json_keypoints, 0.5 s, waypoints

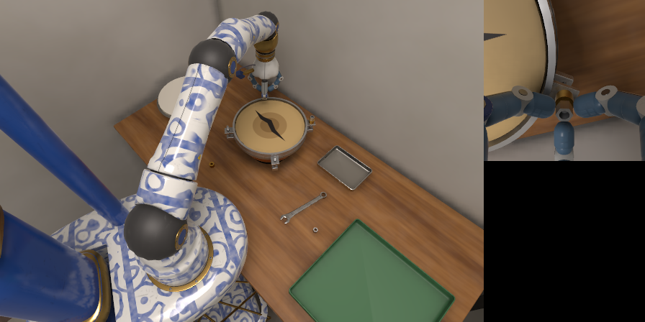R 472 465 896, -1 0 -100, 43 90 -1, 19, tips 0 -17 133, 15 9 133, -15 9 133. Base. Camera 172 -254 1642, 14 54 -83, 93 -35 -7
{"arm": {"points": [473.3, 465.7, 1016.2, 463.3, 447.7, 896.4, 480.1, 483.1, 896.1], "thumb": [0.0, -17.5, 132.5], "index": [15.4, 8.6, 132.8], "middle": [-15.4, 8.6, 133.1]}, "base": [0.0, 0.0, 0.000]}

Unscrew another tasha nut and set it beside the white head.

{"arm": {"points": [473.0, 465.8, 1015.4, 451.9, 466.5, 895.7, 490.9, 464.2, 895.2], "thumb": [0.0, -16.7, 132.5], "index": [15.3, 9.1, 132.7], "middle": [-14.8, 9.2, 133.1]}}
